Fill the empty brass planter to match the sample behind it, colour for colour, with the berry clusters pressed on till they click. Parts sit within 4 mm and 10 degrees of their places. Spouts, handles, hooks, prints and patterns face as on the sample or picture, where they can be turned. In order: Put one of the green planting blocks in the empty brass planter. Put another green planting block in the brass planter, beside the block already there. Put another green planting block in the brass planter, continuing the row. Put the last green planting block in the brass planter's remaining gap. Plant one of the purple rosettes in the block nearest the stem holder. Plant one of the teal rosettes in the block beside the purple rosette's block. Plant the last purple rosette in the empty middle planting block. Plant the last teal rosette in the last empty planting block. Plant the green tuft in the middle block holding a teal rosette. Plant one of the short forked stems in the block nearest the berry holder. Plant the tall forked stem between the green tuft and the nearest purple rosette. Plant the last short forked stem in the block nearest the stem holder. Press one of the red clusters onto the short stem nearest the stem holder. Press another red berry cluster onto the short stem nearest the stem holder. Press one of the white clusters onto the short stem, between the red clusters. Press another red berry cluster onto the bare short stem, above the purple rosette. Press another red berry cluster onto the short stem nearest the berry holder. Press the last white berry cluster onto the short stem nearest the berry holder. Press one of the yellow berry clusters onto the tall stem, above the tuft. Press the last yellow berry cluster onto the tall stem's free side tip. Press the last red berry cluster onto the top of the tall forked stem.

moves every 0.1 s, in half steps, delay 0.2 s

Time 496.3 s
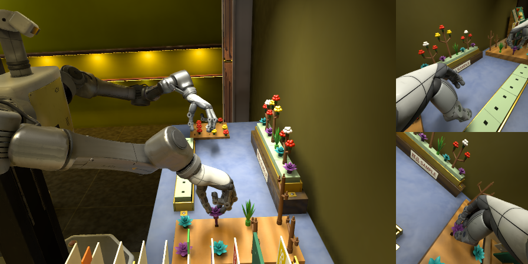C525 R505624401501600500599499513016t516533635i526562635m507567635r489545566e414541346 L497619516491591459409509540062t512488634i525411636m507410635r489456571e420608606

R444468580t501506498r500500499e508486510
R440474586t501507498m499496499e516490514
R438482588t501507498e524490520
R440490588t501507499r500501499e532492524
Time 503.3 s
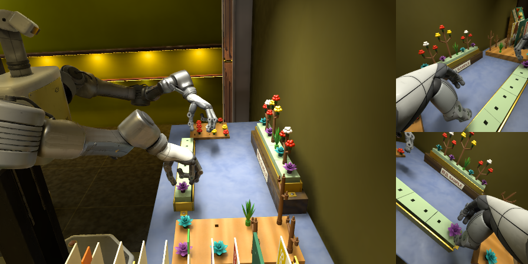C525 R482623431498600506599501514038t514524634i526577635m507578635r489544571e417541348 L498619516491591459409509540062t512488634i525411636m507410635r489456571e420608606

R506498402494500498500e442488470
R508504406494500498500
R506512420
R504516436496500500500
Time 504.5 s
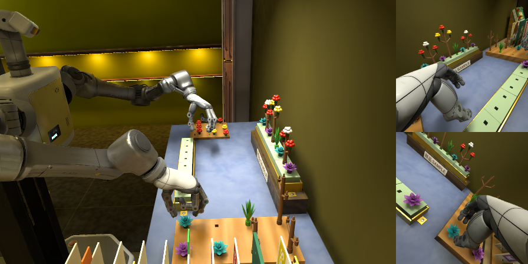C525 R485625399500600501599500514038t514523634i526578635m507578635r489544571e399540338 L497619516491591459409509540062t512488634i525411636m507410635r489456571e420609606

R496522502
R498526502498502500500
R498522502
R498512502
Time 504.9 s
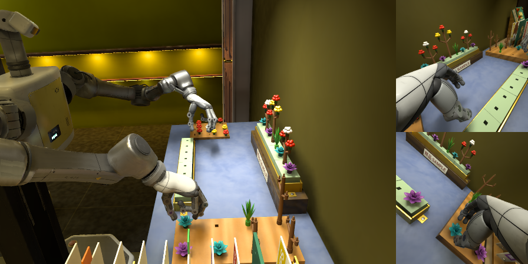C525 R485629399500600500599500513038t514523634i526578635m507578635r489544571e401542338 L497619516491591459409509540062t512488634i525411636m507410635r489456571e420609606

hold
hold
hold
Rt500503500i500497500m500497500
Rt501505500i500496500m500496500
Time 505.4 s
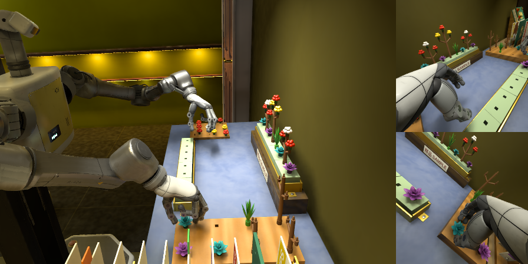C525 R485632399500600499599500512038t514523634i526578635m507578635r489544571e402544339 L497619516491591459409509540062t512488634i525411636m507410635r489456571e420609606

Ri500496500m500496500
Rt501504500i500496500m500496500
Rt500503500i500496500m500496500
Rt500503500i500496500m500496500
Rt501503500i500496500m500496500
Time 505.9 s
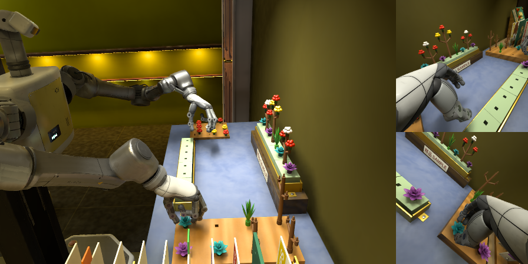C525 R485632399500600499599500512028t515528634i526573635m507573635r489544571e402544339 L497619516491591459409509540062t512488634i525411636m507410635r489456571e420609606

Rt501503500i500496500m500496500
Rt501503500i500496500m500496500
Rt500501500i500496500m500498500
Rt500499500i500495500m500501500
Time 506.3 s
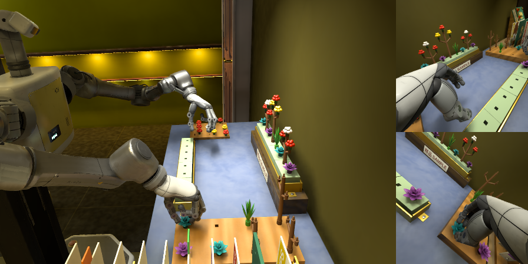C525 R485632399500600499599500512019t516532634i526567635m507568635r489544571e402544339 L497619516491591459409509540062t512488634i525411636m507410635r489456571e420609606

Ri500497500m500501500
Rt501505499i499499499m500497499r500500499
Rt501507499i499499499m500496499r500500497
hold
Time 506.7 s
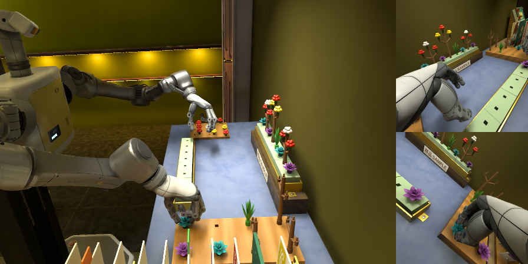C525 R485632400500600499599500512018t515531634i526563636m507568635r489544571e402544339 L497619516491591459409509540062t512488634i525411636m507410635r489456571e420609606

Rt500505499i499498499r500500497
Rt500505499i499497499m500496499r500500497
Rt500505499r500500497
Rt500505499r500501497
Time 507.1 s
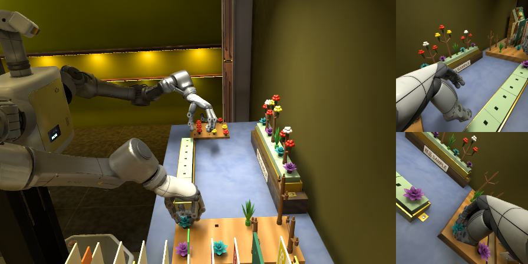C525 R485632399500600499599500512016t516533634i526564635m507567636r489544568e402544339 L497619516491591459409509540062t512488634i525411636m507410635r489456571e420609606

R498496500
R498488500
R498476502
R496464502
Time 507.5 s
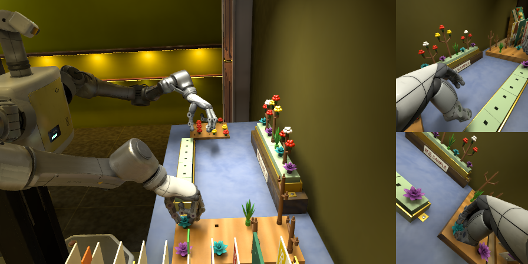C525 R485632399500600499599500512016t516533634i525564635m507567636r489544564e402544338 L497619516491591459409509540062t512488634i525411636m507410635r489456571e420609606

R496454508t500505498i500498499
R498450520t500504499i500498500
R498450544t499504499i500499500m500497499e518474514
R496450568t499504500r500500501e536472526
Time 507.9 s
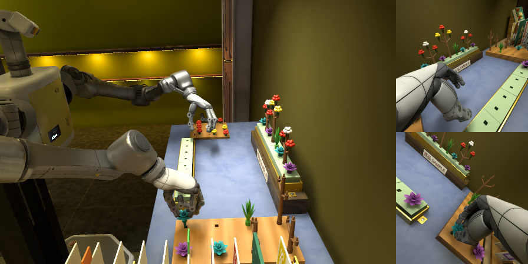C525 R484624400500600499599500512016t516533634i525564635m507567636r489545564e400540339 L497619516491591459409509540062t512488634i525411636m507410635r489456571e420609606

R494454588t499504499e552474536
R494462600t499504499e564478544
R494468606t499505498e574480554
R494478608t499505498i500498499m500496498e578484560
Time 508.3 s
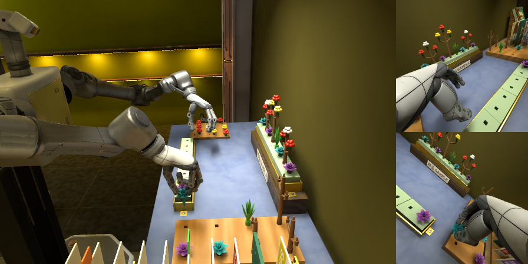C525 R484615413500600499599500512016t516533634i526564635m507567636r489545565e406536343 L497619516491591459409509540062t512488634i525411636m507410635r489456571e420609606

R494488610t499505499r500500499e582488570
R494496610t499505499e580492572
R494504606t499505499e578500576
R492516598t499506499i500499500e574510580
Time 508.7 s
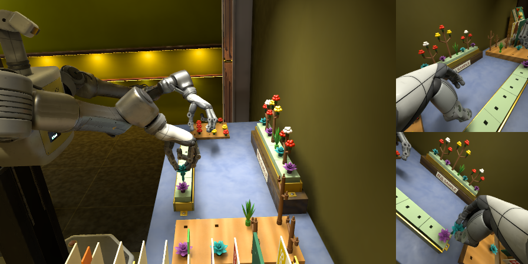C525 R483611435500600499599500512016t516533634i526564635m507567636r489545565e421532355 L497619516491591459409509540062t512488634i525411636m507410635r489456571e420608606

R494526582t499506499e562514568
R496532562t499505499m499496498
R496530538t499505499
R496524516t499505499
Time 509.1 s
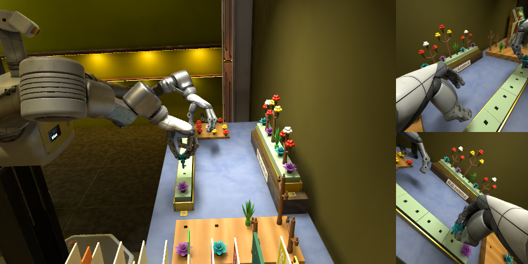C525 R482614456500600499599500512016t516533634i526564635m507567636r489545564e436532371 L497619516491591459409509540062t512488634i525411636m507410635r489456571e420608606

R498514502t499505499
Rt499505499
R498502500t499505499
R498500500t499505498
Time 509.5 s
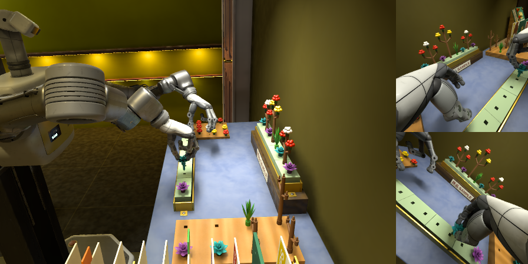C525 R482619461500600499599500512016t516533634i526564635m506567635r489545564e441536376 L497619516491591459409509540062t512488634i525411636m507410635r489456571e420608606

Rt499505498
Rt499505499
Rt499505499
Rt499505499
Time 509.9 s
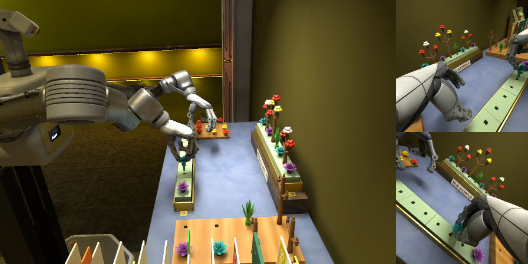C525 R482620461500600499599500512016t516533634i526564635m506567635r489545564e441537376 L497619516491591459409509540062t512488634i525411636m507410635r489456571e420608606

Rt499505499
R498498496t499505499
Rt499505499
Rt499505499
Rt499505499
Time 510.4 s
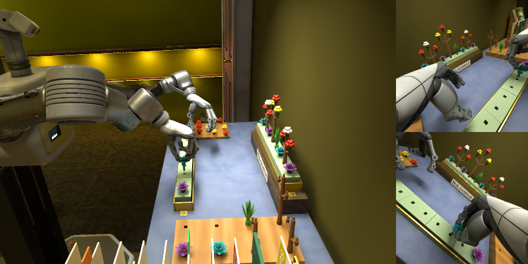C525 R482620461500600499599500512016t516533634i526564635m506567635r489545564e441537375 L497619516491591459409509540062t512488634i525411636m507410635r489456571e420608606

Rt499505499
Rt498505499
R498500500t498505499
R498504500t498505498
R498508500t498506498
R498510500t498505499
